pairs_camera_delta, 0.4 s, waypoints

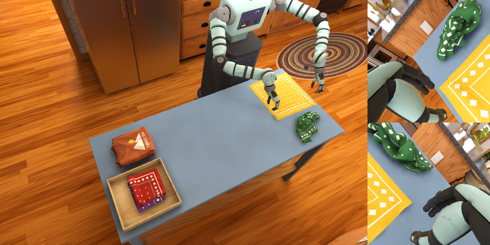R 545 -105 1518, -2 58 82, 52 71 -48, 36, tips 12 15 104, 18 63 105, 4 64 105. L 861 -220 1607, -3 58 82, -35 -77 53, 36, tips 12 -15 104, 18 -64 105, 3 -64 105. Base. Camera 2098, 3 -57 -82

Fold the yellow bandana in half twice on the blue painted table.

R: position x=-5 y=-30 z=+24 rotation rx=-4.7 ry=+1.9 rz=-3.6 grip=+4 thumb thumb_x=+0 thumb_y=-2 thumb_z=+0 index index_x=+0 index_y=+2 index_z=+0 middle middle_x=+0 middle_y=+2 middle_z=+0 | L: position x=-19 y=-25 z=+20 rotation rx=-5.7 ry=+2.4 rz=+0.1 grip=+4 thumb thumb_x=+0 thumb_y=+2 thumb_z=+0 index index_x=+0 index_y=-2 index_z=+0 middle middle_x=+0 middle_y=-2 middle_z=+0 | base forward=+0 left=+0 turn_left=+0.0
